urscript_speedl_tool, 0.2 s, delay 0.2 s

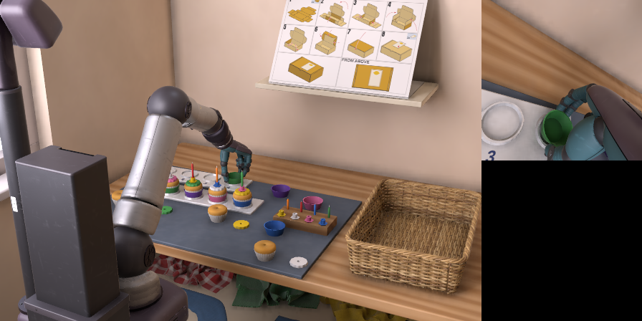R -33 785 1868, 0 100 0, 70 0 72, 51, tips 15 13 125, 23 80 126, 6 79 125, -10 41 63, -21 39 57. Camera 830, -1 37 93, 100 2 0

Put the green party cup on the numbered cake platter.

speedl(in_tool([0.000, 0.000, 0.000, 0.00, 0.00, 0.00]), a=5)
rq_move(90)
set_thumb([0.000, -0.006, 0.000])
set_index([0.000, 0.010, 0.000])
set_middle([0.000, 0.016, 0.000])
set_ring([0.000, 0.000, 0.000])
set_little([0.000, 0.000, 0.000])
